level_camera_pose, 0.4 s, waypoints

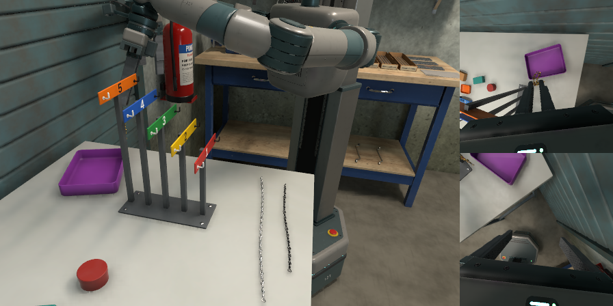R -251 270 1083, 0 100 0, -58 0 82, 128. L -258 283 784, -29 92 -26, -9 24 97, 15. Camera 1303, 1 48 88, 100 -3 0
R437568521500600500442500582128 L436571446471592474491524597015

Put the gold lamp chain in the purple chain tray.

L416585439476591466486531594013
